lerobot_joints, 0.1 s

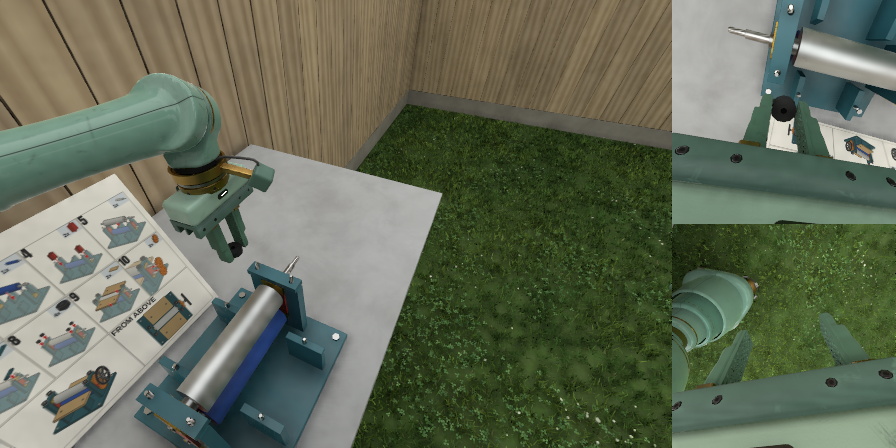R joints 110 92 -79 125 -130 139 -42, 321 -423 303, 1 1 -100, 39 -92 0, 76. L joints 95 31 -84 94 129 -112 159, 498 119 208, -4 -8 -100, -86 51 0, 26. Torso joints 323. Base. Head -6 43. Camera 155 -9 564, 73 -7 -68, -10 -100 0
{"right_j1.pos": 109.9, "right_j2.pos": 92.4, "right_j3.pos": -79.0, "right_j4.pos": 125.0, "right_j5.pos": -130.1, "right_j6.pos": 139.5, "right_j7.pos": -41.9, "right_grip.pos": 69, "left_j1.pos": 95.1, "left_j2.pos": 31.3, "left_j3.pos": -84.2, "left_j4.pos": 94.4, "left_j5.pos": 129.0, "left_j6.pos": -112.0, "left_j7.pos": 159.2, "left_grip.pos": 23, "t1.pos": 322.9, "forward.pos": 0.0, "left.pos": 0.0, "turn_left.pos": 0.0, "pan.pos": -5.6, "tilt.pos": 43.1}

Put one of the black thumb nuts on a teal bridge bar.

{"right_j1.pos": 109.9, "right_j2.pos": 92.5, "right_j3.pos": -79.1, "right_j4.pos": 125.0, "right_j5.pos": -130.0, "right_j6.pos": 139.4, "right_j7.pos": -41.9, "right_grip.pos": 69, "left_j1.pos": 94.2, "left_j2.pos": 28.9, "left_j3.pos": -84.4, "left_j4.pos": 92.5, "left_j5.pos": 127.1, "left_j6.pos": -110.7, "left_j7.pos": 159.2, "left_grip.pos": 17, "t1.pos": 322.9, "forward.pos": 0.0, "left.pos": 0.0, "turn_left.pos": 0.0, "pan.pos": -5.6, "tilt.pos": 43.1}
